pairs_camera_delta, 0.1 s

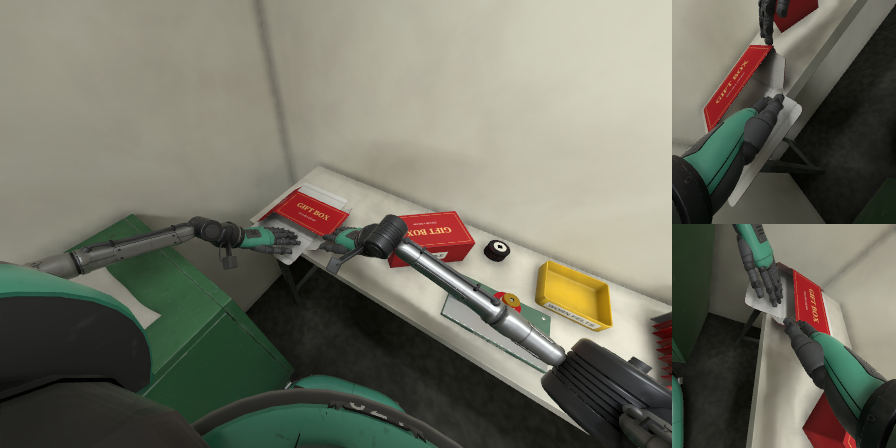R 32 104 595, 6 70 71, -54 -58 61, 25, tips 55 104 74, 27 144 97, -4 144 110, -17 145 97, -40 123 86. L -204 106 686, -1 66 75, -83 41 -37, 28, tips 55 -104 74, 27 -144 97, -5 -149 105, -18 -145 97, -40 -123 86. Base. Head 15 45. Camera 1354, -2 -66 -75

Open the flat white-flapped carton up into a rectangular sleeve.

R: position x=-30 y=-21 z=+12 rotation rx=-1.1 ry=-0.9 rz=-1.4 grip=+6 thumb thumb_x=+0 thumb_y=+0 thumb_z=+0 index index_x=-1 index_y=+0 index_z=+1 middle middle_x=+13 middle_y=+14 middle_z=-15 ring ring_x=+0 ring_y=+0 ring_z=+0 little little_x=+0 little_y=+1 little_z=-1 | L: position x=+0 y=+13 z=+4 rotation rx=-3.2 ry=-0.7 rz=+2.9 grip=-15 thumb thumb_x=+0 thumb_y=+0 thumb_z=+0 index index_x=+0 index_y=+0 index_z=+0 middle middle_x=+15 middle_y=+13 middle_z=+12 ring ring_x=+0 ring_y=+0 ring_z=+0 little little_x=+0 little_y=-1 little_z=-1 | base forward=+0 left=+0 turn_left=+0.1
